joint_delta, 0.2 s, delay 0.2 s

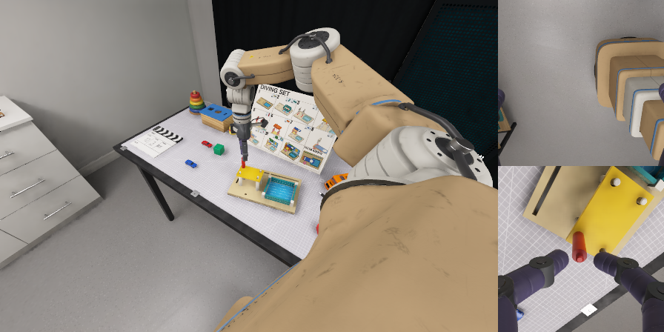R joints 104 47 -122 69 -74 18 -28, 433 -461 905, -3 2 -100, -77 64 4, 20, tips 0 -19 146, 0 18 146. L joints 145 32 -134 87 -84 43 -141, 404 355 1136, 0 0 -100, 0 -100 0, 126, tips 0 75 146, 0 -74 147. Torso joints 510. Base. Head -50 45. Camera 74 -63 1382, 45 -54 -71, -77 -64 0

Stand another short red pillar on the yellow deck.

R601619477772482432598501t500500500i500501500 L501499499498499502498500 T499 B500500500 E501500
